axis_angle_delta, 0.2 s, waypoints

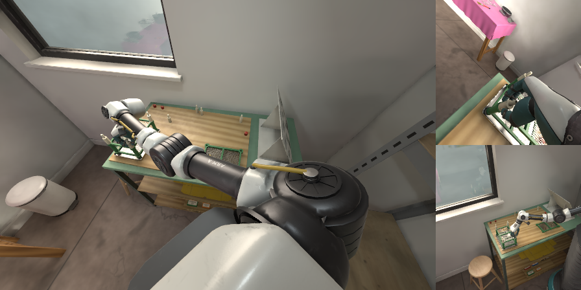R 671 -6 146, -1 -1 -100, 62 78 -1, 12, tips 14 31 123, 24 58 125, 6 58 125, -10 43 56, -22 42 51. Base. Head -40 52. Camera 54 -50 705, 47 -40 -79, -64 -77 1

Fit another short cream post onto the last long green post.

position: -0.1 0.0 0.0; rotation: 0.21 0.95 -0.22 0.1; gripper: 0.0; thumb: 0.1 0.7 -0.2; index: 0.0 -0.3 -0.2; middle: 0.0 -0.4 -0.2; ring: 0.0 0.0 0.0; little: 0.0 0.0 0.0
base: 0.0 0.0 0.0
